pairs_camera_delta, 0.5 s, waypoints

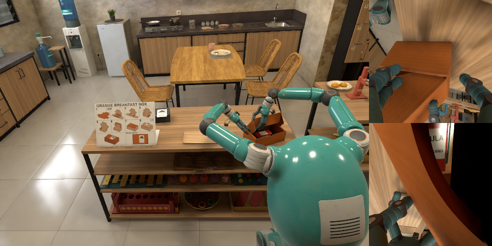R 466 11 1573, -35 82 44, 25 54 -81, 60, tips 0 -37 145, 12 39 147, -12 40 147. L 407 34 1608, 72 63 30, -7 -36 93, 95, tips 0 57 146, 12 -56 147, -12 -54 147. Base. Camera 1813, -6 -84 -54

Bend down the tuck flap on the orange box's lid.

R: position x=+0 y=+3 z=+2 rotation rx=-0.3 ry=+0.2 rz=-0.1 grip=-4 thumb thumb_x=+0 thumb_y=+2 thumb_z=+0 index index_x=+0 index_y=+0 index_z=+0 middle middle_x=+0 middle_y=-3 middle_z=+0 | L: position x=-1 y=+0 z=+2 rotation rx=+0.6 ry=-3.1 rz=+11.5 grip=-16 thumb thumb_x=+0 thumb_y=-6 thumb_z=+0 index index_x=+0 index_y=+10 index_z=+0 middle middle_x=+0 middle_y=+7 middle_z=+0 | base forward=+0 left=+0 turn_left=+0.0
